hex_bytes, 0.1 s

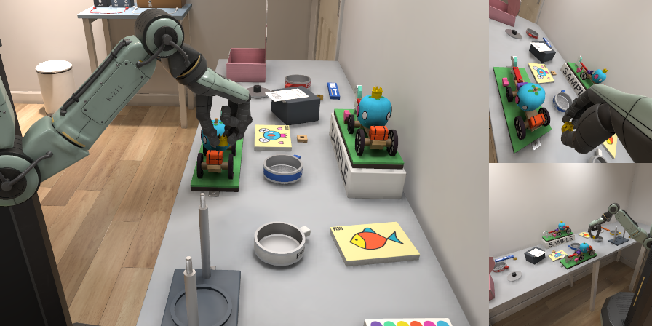R -44 406 835, 1 100 -1, 87 0 49, 14, tips 19 38 149, 31 71 151, 8 71 149, -13 50 69. Base. Camera 558, 0 49 87, 100 0 0

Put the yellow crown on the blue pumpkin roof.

90885B7B18027FD7E2FFA800800800800800800800800800800800800800800800
